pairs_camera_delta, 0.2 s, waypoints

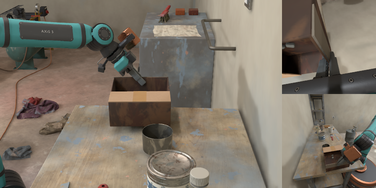R 3 -48 1351, 67 68 30, 1 -41 91, 4. Camera 1498, -1 -91 -41

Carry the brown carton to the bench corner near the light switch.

position x=-63 y=+3 z=-8 rotation rx=+0.0 ry=-0.2 rz=+0.3 grip=+2
